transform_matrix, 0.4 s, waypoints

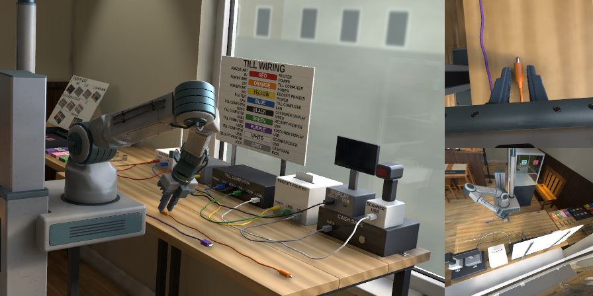R 322 10 847, -9 47 -88, 100 1 -10, 22. Base. Camera -694 -1531 1410, 61 77 -19, 79 -61 7
matrix: 0.032 0.995 -0.093 0.322 0.884 0.015 0.466 0.010 0.466 -0.097 -0.880 0.847; gripper: 0.022
base: 0.000 0.000 0.000

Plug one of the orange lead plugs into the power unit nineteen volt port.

matrix: 0.033 0.995 -0.092 0.321 0.885 0.014 0.465 0.010 0.464 -0.097 -0.880 0.835
